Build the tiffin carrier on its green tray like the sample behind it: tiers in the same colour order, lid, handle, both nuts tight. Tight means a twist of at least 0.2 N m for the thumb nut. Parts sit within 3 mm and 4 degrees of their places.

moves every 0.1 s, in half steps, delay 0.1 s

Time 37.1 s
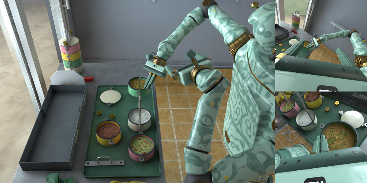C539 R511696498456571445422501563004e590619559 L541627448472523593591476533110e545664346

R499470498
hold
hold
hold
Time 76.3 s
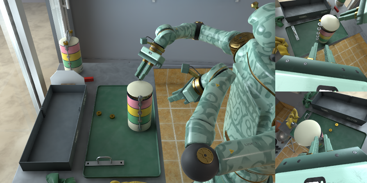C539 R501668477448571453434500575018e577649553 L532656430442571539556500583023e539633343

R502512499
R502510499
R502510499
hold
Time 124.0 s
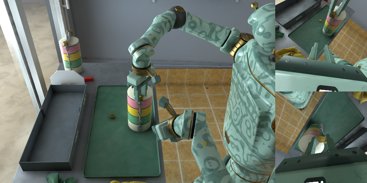C539 R503668443500600499455499411034e540609506 L518662399465571562587500549022e566649304

R502500501502398499500
R500498500500404500500
R500498500500440500500
hold
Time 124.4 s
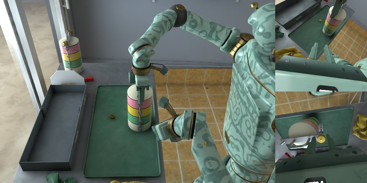C539 R503668443500600499525499403034e540608505 L518662399465571562587500549022e566649304

R502500499500498500500
hold
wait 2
R500498500500500500466
hold
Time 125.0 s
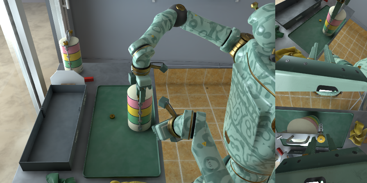C539 R503669443500600499528499404034e540608505 L518662399465571562587500549022e566649304

hold
hold
R502500499500524500500
R502500499500566500500
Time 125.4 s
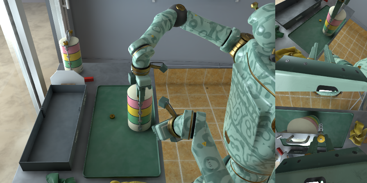C539 R503668443500600500521500402024e540608505 L518662399465571562587500549022e566649304

R502500499500594500500
R502500499500602500500e495514505
R502500499500602500500
R502500499500602500500
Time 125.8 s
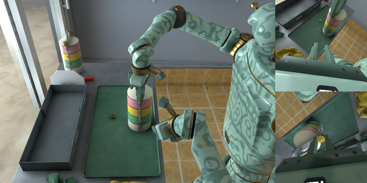C539 R503669443500600500449500414024e540610506 L518662399465571562587500549022e566649304

R502500499498602501500
R502500499498604501500
R502500499500602500500
R502500499500602500500
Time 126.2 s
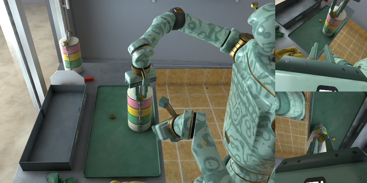C539 R503669443501600500403501476024e539612506 L518662399465571562587500549022e566649304

R502500499498604501500
R502500499500604500500
R502500499500602500500
R502500499500602500500
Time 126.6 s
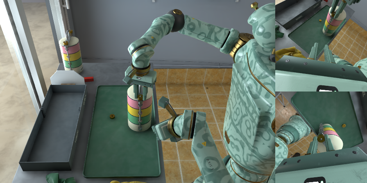C539 R503669443501600499415501552024e539614507 L518662399465571562587500549022e566649304

R502500499500602500500e497518503
R502500499500602500500
R500500500500602500500
R500500500500602500500
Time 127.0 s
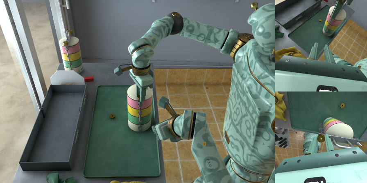C539 R503669443501600499477501597024e538618507 L518662399465571562587500549022e566649304

R502500499501604502500
R502500499500604500500
R500500500500602500500
R500500500500602500500e495524497
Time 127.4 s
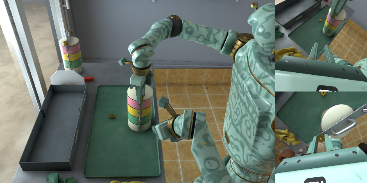C539 R503669443500600499553501585024e537621507 L518662399465571562587500549022e566649304

R502500499500602500500
R502500499500602500500
R502500499500604500500
R502500499500604500500
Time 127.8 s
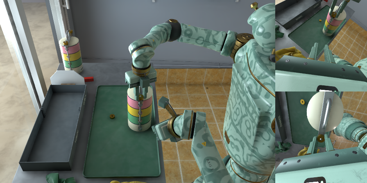C539 R503669443500600500598500521024e537626506 L518662399465571562587500549022e566649304

R502500499500602500500
R502500499500602500500
R502500499500602500500
R502500499500602500500
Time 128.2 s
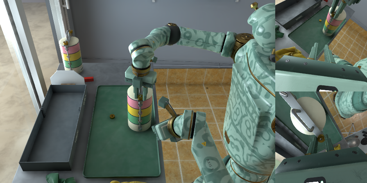C539 R503669443500600500584500446024e536630506 L518662399465571562587500549022e566649304

R502500499500578500510
R502500499500536500500
hold
hold
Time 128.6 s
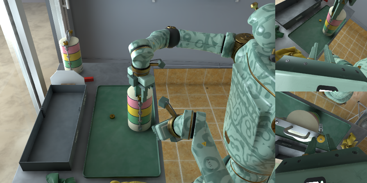C539 R503669443501600500559500419034e536632505 L518662399465571562587500549022e566649304

hold
hold
R501498502500456500500
R501498502500410500500e504488507
R502498499498396501500
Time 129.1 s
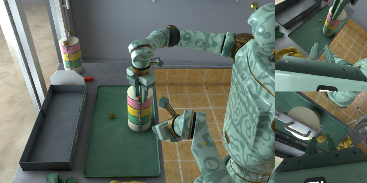C539 R503669444500600500583500444034e536631505 L518662399465571562587500549022e566649304

R502500499500396500500
R501500502500396500500
R500498500500396500500
R502498499500396500500
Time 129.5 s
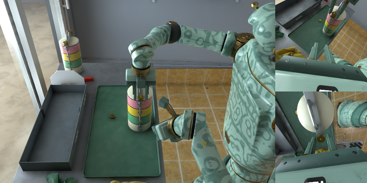C539 R503669443500600500598500521034e537626506 L518662399465571562587500549022e566649304

R502498499500396500500
R501498502500396500500
R501498502500404500500
R502498499500442500500
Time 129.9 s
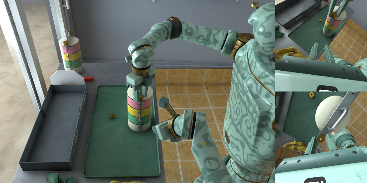C539 R503669444500600500555500584034e537621507 L518662399465571562587500549022e566649304

R502498499500480500500
hold
hold
hold
R500500500
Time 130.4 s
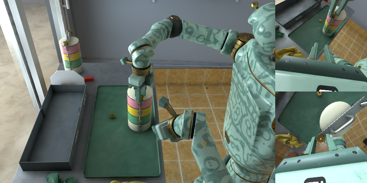C539 R503669443500600500547500588034e537621507 L518662399465571562587500549022e566649304

R500500500500500500466
hold
R502498499498522501500
R502498499498558501500
R502498499500582500500
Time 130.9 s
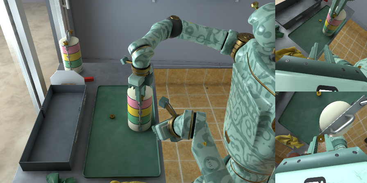C539 R503669443500600499558501581024e537622507 L518662399465571562587500549022e566649304

R502498499500590500500e495524497
R502498499500592500500
R500498500500592500500
R502498499500590500500
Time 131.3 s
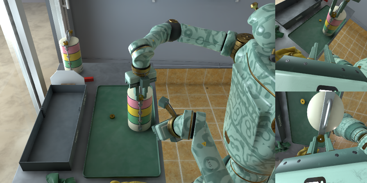C539 R503669444500600499597500525024e536627506 L518662399465571562587500549022e566649304

R502500499500590500500
R502500499500590500500
R502498499500590500500
R500498500500570500510
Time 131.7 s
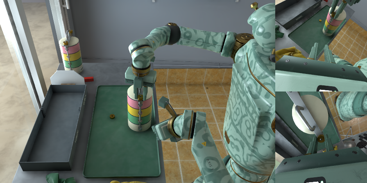C539 R503669444500600500590500457024e536630506 L518662399465571562587500549022e566649304

R502498499500532500500
hold
R500500500500500500500
R500500500500478500500
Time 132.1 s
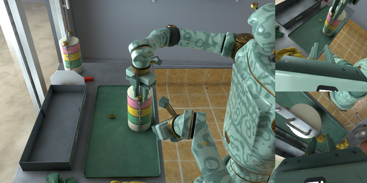C539 R503669443500600500578500438034e536631505 L518662399465571562587500549022e566649304

R502500501500436500500
R502498501498410501500
R502498499500402500500
R500498500500402500500
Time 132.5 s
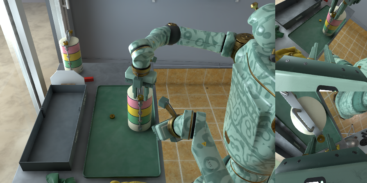C539 R503669444500600499599500484034e536627506 L518662399465571562587500549022e566649304

R500500500500402500500
R501500502500402500500
R502498501500402500500
R502498499500402500500
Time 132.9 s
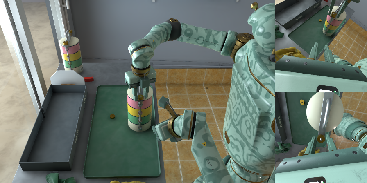C539 R503669444500600500583500556034e537623507 L518662399465571562587500549022e566649304

R500498500500400500500
R500498500500400500500e502492501
R502498499498402501500
R502500499500402500500
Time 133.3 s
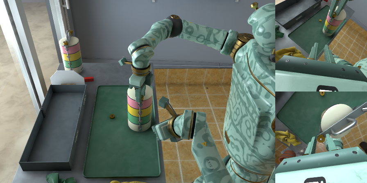C539 R503669443501600499521500598034e538620507 L518662399465571562587500549022e566649304

R501500502500402500500
R500498500500402500500
R500498500500402500500
R502498499500424500500
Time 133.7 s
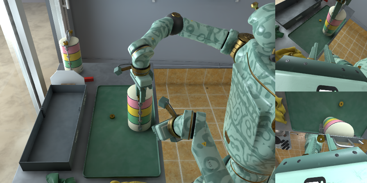C539 R503669443501600500448501585034e538616507 L518662399465571562587500549022e566649304

R502498499500464500500
hold
hold
hold
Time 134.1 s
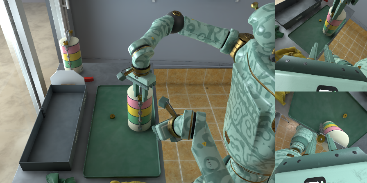C539 R503669443501600500428501569034e538615506 L518662399465571562587500549022e566649304

hold
R502474501
R501450502
R498436501
R494436508499500502504
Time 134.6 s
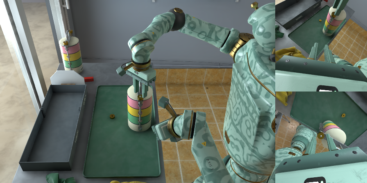C539 R503660444500600500428501569034e540610506 L518662399465571562587500549022e566649304

R471456530493500506500
R444482556487500512500
R431498570483498515500
R429504570484498517500
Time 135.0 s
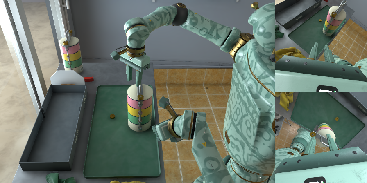C539 R492654454493599491427501569038e543610514 L518662399465571562587500549022e566649304

R431508568484500517500
R433516567482500519500
R439538559480500520500
R449560549480500520500
